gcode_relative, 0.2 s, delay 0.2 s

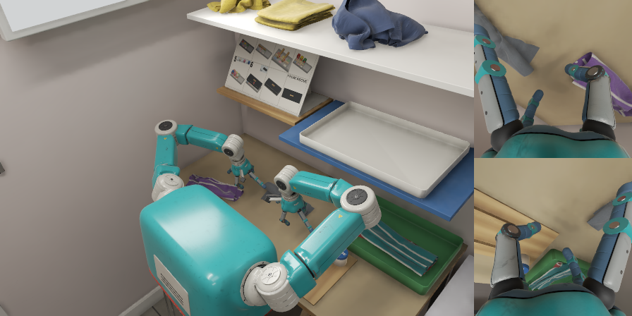R 396 -14 109, 17 0 -99, 98 -10 17, 52, tips 0 -33 123, 96 0 108, 0 32 123, -94 0 110. L 417 283 100, 24 0 -97, -95 -19 -24, 52, tips 0 33 123, 96 0 108, 0 -33 123, -96 0 108. Base. Camera -355 -721 1153, 48 65 -59, 77 -64 -8

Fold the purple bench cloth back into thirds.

T1 G91 G1 X-0.7 Y-1.5 Z0.3 A0.0 B0.0 C0.0 S51.6
T2 G91 G1 X-0.2 Y-0.6 Z0.2 A0.0 B0.0 C0.0 S52.2
M100 (base) 0.2 -0.1 0.1
